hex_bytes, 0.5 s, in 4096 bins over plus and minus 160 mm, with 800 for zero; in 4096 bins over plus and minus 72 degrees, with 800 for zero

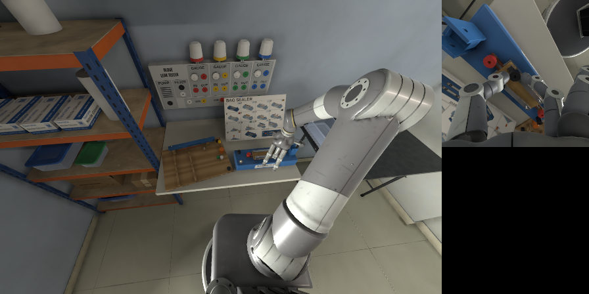R 336 733 526, 0 100 0, -57 0 -82, 23, tips 0 -25 176, 30 123 158, 0 21 178, -30 125 157. Base. Camera 1683, 0 79 61, 100 0 0

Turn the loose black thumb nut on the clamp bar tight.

80380480380A800D93FA98008937C280076C87580070F79980076E875800800800
